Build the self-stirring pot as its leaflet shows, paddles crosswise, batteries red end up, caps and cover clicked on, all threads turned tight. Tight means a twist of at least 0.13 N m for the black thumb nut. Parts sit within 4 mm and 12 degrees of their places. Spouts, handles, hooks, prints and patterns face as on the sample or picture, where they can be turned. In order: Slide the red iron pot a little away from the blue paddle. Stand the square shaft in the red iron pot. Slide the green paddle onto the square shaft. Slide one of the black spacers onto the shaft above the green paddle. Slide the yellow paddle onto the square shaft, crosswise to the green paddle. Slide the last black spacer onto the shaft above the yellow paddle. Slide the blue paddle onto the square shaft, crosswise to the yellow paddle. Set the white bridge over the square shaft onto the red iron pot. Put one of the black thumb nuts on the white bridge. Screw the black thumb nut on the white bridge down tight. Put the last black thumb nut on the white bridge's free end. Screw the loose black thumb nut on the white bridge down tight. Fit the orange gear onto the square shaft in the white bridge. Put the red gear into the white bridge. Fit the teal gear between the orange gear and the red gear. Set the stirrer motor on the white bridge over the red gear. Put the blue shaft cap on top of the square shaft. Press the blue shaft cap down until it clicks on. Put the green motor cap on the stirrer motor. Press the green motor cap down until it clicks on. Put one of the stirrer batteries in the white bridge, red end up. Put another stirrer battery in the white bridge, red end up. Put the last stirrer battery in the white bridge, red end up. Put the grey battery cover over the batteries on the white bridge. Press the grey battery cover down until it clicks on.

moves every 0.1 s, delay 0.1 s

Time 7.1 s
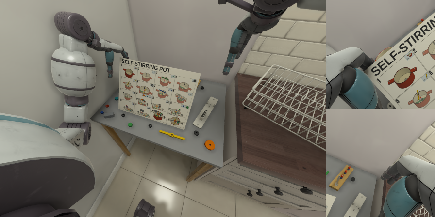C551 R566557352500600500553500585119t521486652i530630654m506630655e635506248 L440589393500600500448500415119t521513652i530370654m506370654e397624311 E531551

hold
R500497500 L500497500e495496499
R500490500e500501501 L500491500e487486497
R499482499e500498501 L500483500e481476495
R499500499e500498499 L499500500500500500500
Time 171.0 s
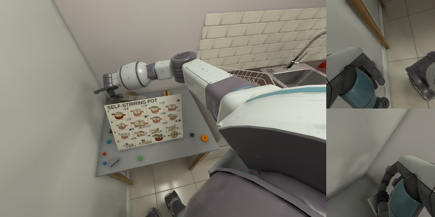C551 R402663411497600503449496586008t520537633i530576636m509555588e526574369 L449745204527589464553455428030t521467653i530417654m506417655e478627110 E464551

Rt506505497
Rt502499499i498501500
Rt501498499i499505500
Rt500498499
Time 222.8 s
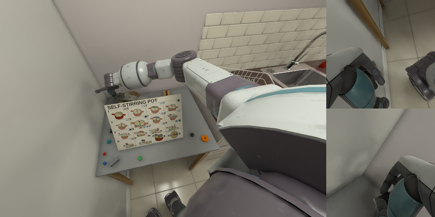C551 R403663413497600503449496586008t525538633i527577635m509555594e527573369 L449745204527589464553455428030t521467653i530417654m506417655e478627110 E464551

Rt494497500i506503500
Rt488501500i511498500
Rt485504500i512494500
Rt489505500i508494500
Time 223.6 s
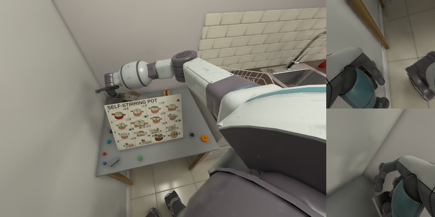C551 R403663413497600503449496586002t509541633i540571634m509555594e527573369 L449745204527589464553455428030t521467653i530417654m506417655e478627110 E464551

Rt505503500i497498500
Rt505502499i497501500
Rt506501499i497502500
Rt507500499i497502500
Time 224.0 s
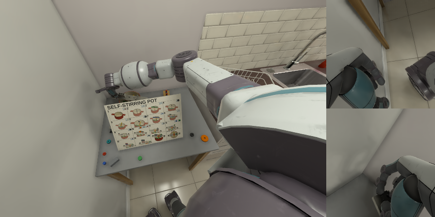C551 R403663413497600503449496586000t513542633i535569633m509555594e527573369 L449745204527589464553455428030t521467653i530417654m506417655e477627110 E464551

Rt507500499i495502500
Rt507500499i495502500
Rt506500499i496502500
Ri497501500
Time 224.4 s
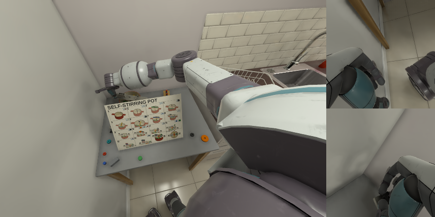C551 R403663413497600503449496586002t522541632i529572634m509555594e527573369 L449745204527589464553455428030t521467653i530417654m506417655e478627110 E464551

Rt501494501i497506501
Rt499493501i498509501
Rt499493501i499509501
Rt496497501i504505501
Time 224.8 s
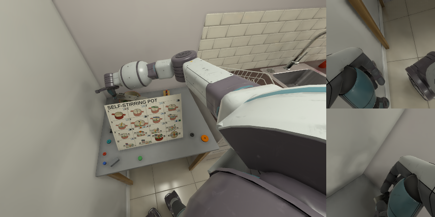C551 R403663413497600503449496586011t524535633i526579634m509555594e527573369 L449745204527589464553455428030t521467653i530417654m506417655e478627110 E464551

Rt490500500i509500500
Rt486503500i513495500
Rt487504500i511494500
Rt494505500i505494500
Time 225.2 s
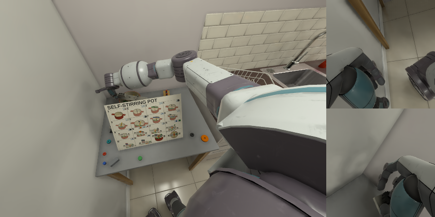C551 R403663413497600503449496586011t512536633i538579635m509555594e527573369 L449745204527589464553455428030t521467653i530417654m506417655e478627110 E464551

Rt500506500i499493499
Rt505507499i496492498
Rt506505499i496494498
hold
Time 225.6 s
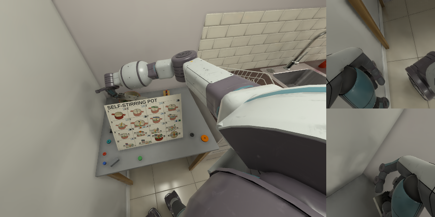C551 R403663413497600503449496586000t510542633i538570634m509555594e527573369 L449745204527589464553455428030t521467653i530417654m506417655e478627110 E464551

Rt504502500i498500500
Rt505501499i498502500
Rt506500499i496502500
Rt507500499i496502500
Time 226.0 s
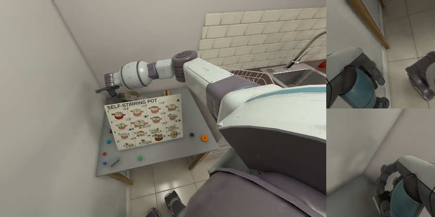C551 R403663413497600503449496586000t515542633i535570633m509555594e527573369 L449745204527589464553455428030t521467653i530417654m506417655e478627110 E464551

Rt506500499i495502500
Rt506499499i495502500
Rt505499499i496501500
Rt502494502i497506502
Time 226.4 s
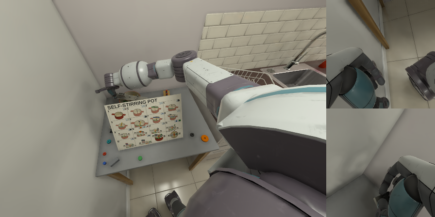C551 R403663413497600503449496586002t523541632i529572633m509555594e527573369 L449745204527589464553455428030t521467653i530417654m506417655e478627110 E464551

Rt500493502i498508502
Rt499493501i499509501
Rt498496500i502505500
Rt493499500i507501500
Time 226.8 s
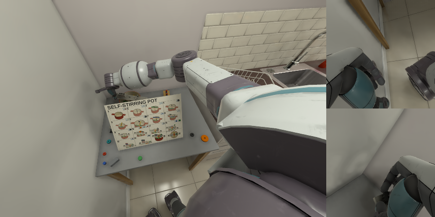C551 R403663413497600503449496586014t524534633i526581635m509555594e527573369 L449745204527589464553455428030t521467653i530417654m506417655e478627110 E464551

Rt487501500i512497500
Rt486504500i513494500
Rt490505500i507494500
Rt497506500i501494500
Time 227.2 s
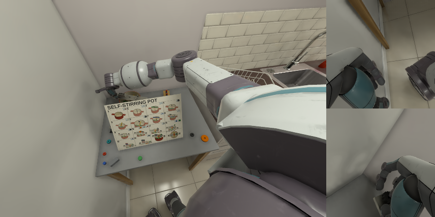C551 R403663413497600503449496586010t510536633i541577635m509555594e527573369 L449745204527589464553455428030t521467653i530417654m506417655e478627110 E464551

Rt503507500i497493499
Rt506507499i496493498
Rt505504499
hold
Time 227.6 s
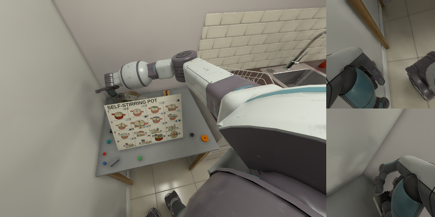C551 R403663413497600503449496586000t511543633i538569634m509555594e527573369 L449745204527589464553455428030t521467653i530417654m506417655e478627110 E464551

Rt503502500i498500500
Rt503501499i498501500
Rt504501499
Ri499501500
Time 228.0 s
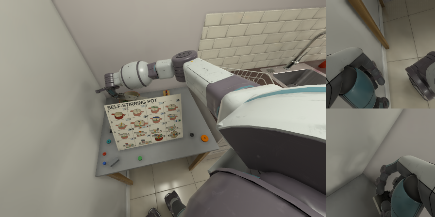C551 R403663413497600503449496586000t513542633i536569633m509555594e527573369 L449745204527589464553455428030t521467653i530417654m506417655e478627110 E464551

Rt503501499i499502500
Rt503501499
Ri499501500
Rt498496501i502505502
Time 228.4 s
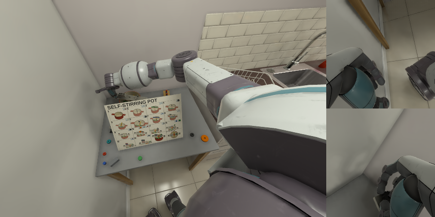C551 R403663413497600503449496586001t517542632i534571633m509555594e527573369 L449745204527589464553455428030t521467653i530417654m506417655e478627110 E464551

Rt495494501i503508502
Rt495494501i503507501
Rt496497500i503503500
Rt496500500i504499500
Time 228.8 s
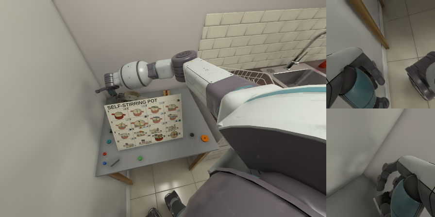C551 R403663413497600503449496586010t512536633i537578635m509555594e527573369 L449745204527589464553455428030t521467653i530417654m506417655e478627110 E464551

Rt495502500i504498500
Ri503498500
Rt499503500i500497500
Rt503505500i497494499
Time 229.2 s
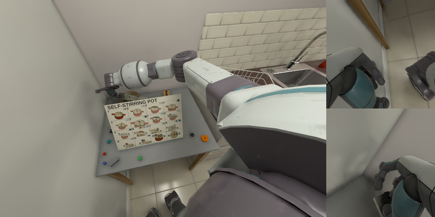C551 R403663413497600503449496586007t507538633i542576635m509555594e527573369 L449745204527589464553455428030t521467653i530417654m506417655e478627110 E464551

Rt505507499i495493498
Rt506505500
hold
hold
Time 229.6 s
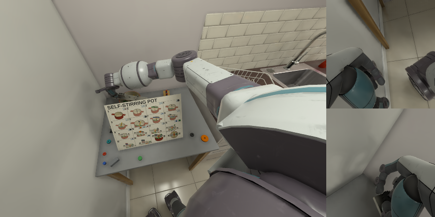C551 R403663413497600503449496586000t512543633i537569633m509555594e527573369 L449745204527589464553455428030t521467653i530417654m506417655e478627110 E464551

hold
hold
Ri499500500
Rt503502499
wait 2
Rt501502499
Rt499500500i502503501
Rt496496500i504507502
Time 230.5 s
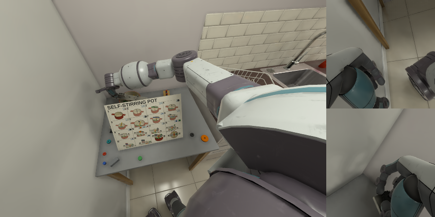C551 R404663413497600503449496586000t513542633i536569633m509555594e527573369 L449745204527589464553455428030t521467653i530417654m506417655e478627110 E464551

Rt496494500i505507501
Rt500494500i501506501
Rt506495500i494506500
Rt511496500i489506500
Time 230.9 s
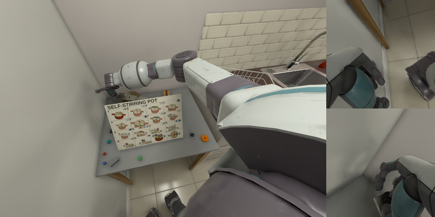C551 R403663413497600503449496586009t511537633i539577635m509555594e527573369 L449745204527589464553455428030t521467653i530417654m506417655e478627110 E464551

Rt512497500i489504500
Rt499500500i501500500
Rt502499501i497502501m500499499
Rt504498500i496502500
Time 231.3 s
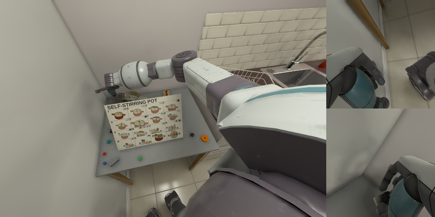C551 R403663413497600503449496586014t519534633i532582635m509555594e527573369 L449745204527589464553455428030t521467653i530417654m506417655e478627110 E464551

Rt505501500i494499500
Rt502505500i498495500
hold
Ri500495500
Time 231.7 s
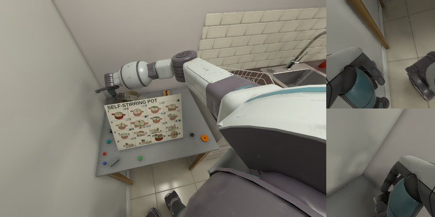C551 R403663413497600503449496586011t524536633i526580635m509554593e527573369 L449745204527589464553455428030t521467653i530417654m506417655e478627110 E464551

Ri500495500
Rt500501500i500500499
Rt500502500i500501500
Rt500503500
Rt500504500
Rt500504500
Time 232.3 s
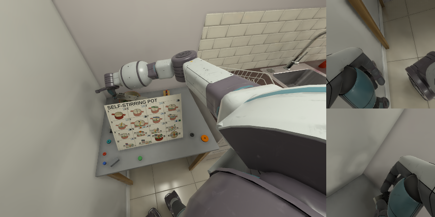C551 R403663413497600503449496586006t524540633i526579636m509554593e527573369 L449745204527589464553455428030t521467653i530417654m506417655e478627110 E464551

Rt500503500
Rt500503500
hold
Rt500499500
Rt500499499i500497499m500500498
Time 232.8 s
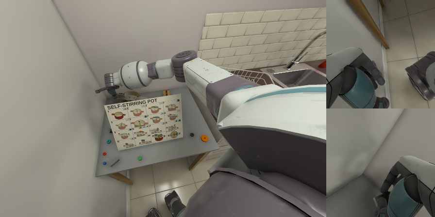C551 R403663413497600503449496586003t524544634i526579636m509554593e527573369 L449745204527589464553455428030t521467653i530417654m506417655e478627110 E464551

Rt500500499m500500496
hold
Rm500500496
Rm500500496
hold
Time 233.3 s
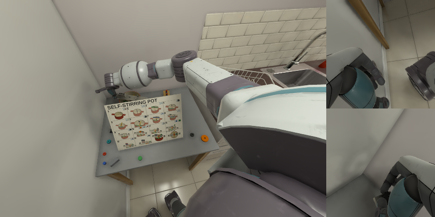C551 R403663413497600503449496586002t524543633i526578635m509554588e527573369 L449745204527589464553455428030t521467653i530417654m506417655e478627110 E464551

hold
Rm500500499
Ri500498499
hold
Rt500501499
Rm500500499
hold
Ri500497499
Rm500500499
hold
Rt500502500m500501499
Rm500501498
Rt501505498i501495498m500500501
Rt500499499i500501499m500499503
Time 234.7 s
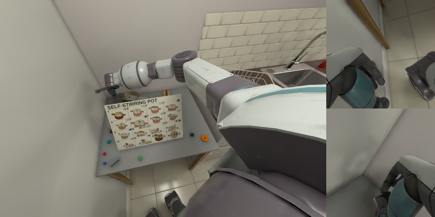C551 R403663413497600503449496586001t524544633i526577635m509555583e527573369 L449745204527589464553455428030t521467653i530417654m506417655e478627110 E464551

Rt499494500i500505500m500500504
Rt497495500i503504500m500500504
Rt491499500i508501500m500500503
Rt487504500i512496500m500500503
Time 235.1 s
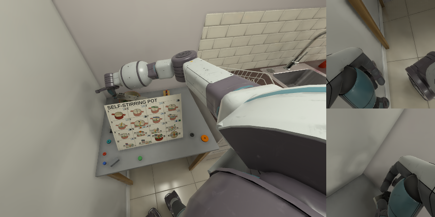C551 R403663413497600503449496586007t522540632i528581635m509554588e527573369 L449745204527589464553455428030t521467653i530417654m506417655e478627110 E464551

Rt487507500i511493500
Rt493508500i506493500m500501502
Rt500509499i500493499
Rt505509498i496493498m500500502
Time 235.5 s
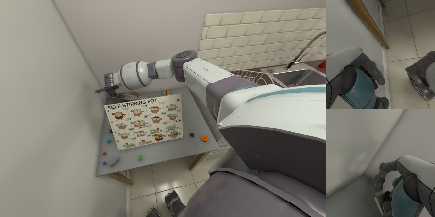C551 R403663413497600503449496586000t509546633i541573635m509555591e527573369 L449745205527589464553455428030t521467653i530417654m506417655e478627111 E464551

Rt506508498i495494499
Rt506505498i497497499
Ri498500500
Rt505502499i498502500
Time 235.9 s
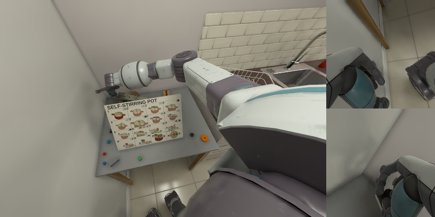C551 R403663413497600503449496586000t514550633i536567633m509555592e527573369 L449745204527589464553455428030t521467653i530417654m506417655e477627110 E464551

Rt506500499i497503500
Rt506499499i496503500
Rt506499499i495502500
Rt505499499i495502500m500500501
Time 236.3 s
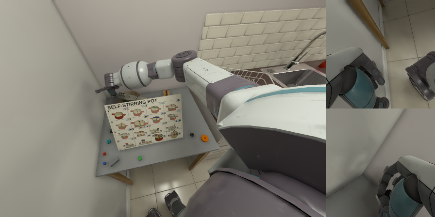C551 R403663413497600503449496586000t521550632i532570634m509555592e527573369 L449745204527589464553455428030t521467653i530417654m506417655e478627110 E464551

Rt505499499
hold
Rt500493502i498507502
Rt499490502i498510502
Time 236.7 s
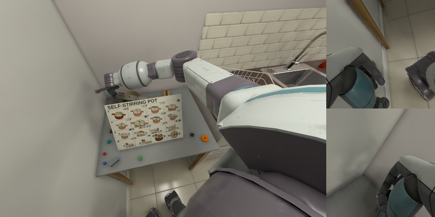C551 R403663413497600503449496586000t526549631i527572634m509555593e527573369 L449745204527589464553455428030t521467653i530417654m506417655e478627110 E464551

Rt498491501i499509501
Rt494496500i505504500
Rt488502500i511498500
Rt485507500i513493500
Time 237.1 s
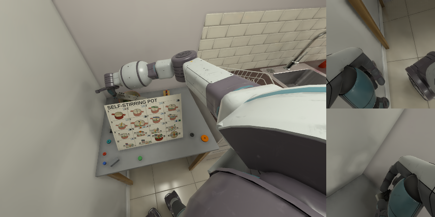C551 R403663413497600503449496586008t521540632i530581635m509555593e527573369 L449745204527589464553455428030t521467653i530417654m506417655e478627110 E464551

Rt489508500i508493500
Rt496507500i502493500
Rt503507499i497493499
Rt506507499i496493498
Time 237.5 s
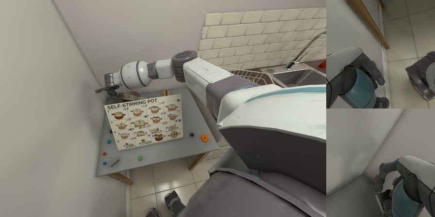C551 R403663413497600503449496586000t509548632i540572635m509555593e527573369 L449745204527589464553455428030t521467653i530417654m506417655e478627110 E464551

Rt506504499
Rt505503499i498499499
Rt505501499i498502500
Rt505500499i497503500
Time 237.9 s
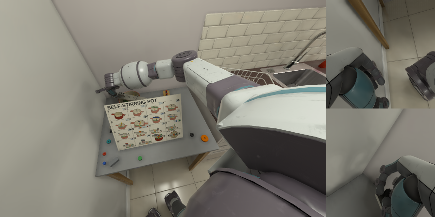C551 R403663413497600503449496586000t514551632i536567633m509555593e527573369 L449745204527589464553455428030t521467653i530417654m506417655e477627110 E464551

Rt506499498i496503500
Rt506499499i495502500
Rt506499499i495502500
Rt505499500
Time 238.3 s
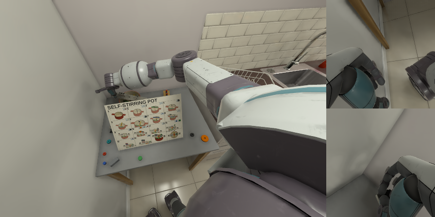C551 R403663413497600503449496586000t522550631i530571633m509555593e527573369 L449745204527589464553455428030t521467653i530417654m506417655e478627110 E464551

Rt504499500
Rt501494502i498506502
Rt500491502i498509502
Rt499491501i498509501
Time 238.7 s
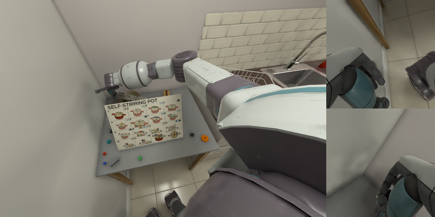C551 R403663413497600503449496586000t526546632i527574634m509555593e527573369 L449745204527589464553455428030t521467653i530417654m506417655e478627110 E464551

Rt495495500i502506501
Rt490500500i509500500
Rt486505500i513495500
Rt487508500i511493500
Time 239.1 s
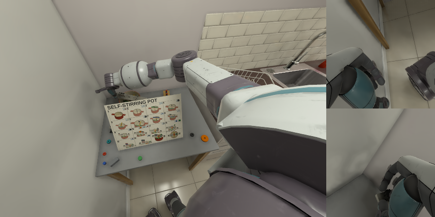C551 R403663413497600503449496586007t518541633i533580635m509555593e527573369 L449745204527589464553455428030t521467653i530417654m506417655e478627110 E464551

Rt494508500i505493500
Rt501507499i499493499
Rt505507499i495493498
Rt506505499
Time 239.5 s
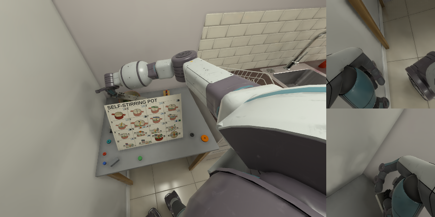C551 R403663413497600503449496586000t510549632i539571635m509555593e527573369 L449745204527589464553455428030t521467653i530417654m506417655e478627110 E464551

Rt505503499
Rt505502499i499500500
Rt504501499i498501500
Rt504500499i497502500
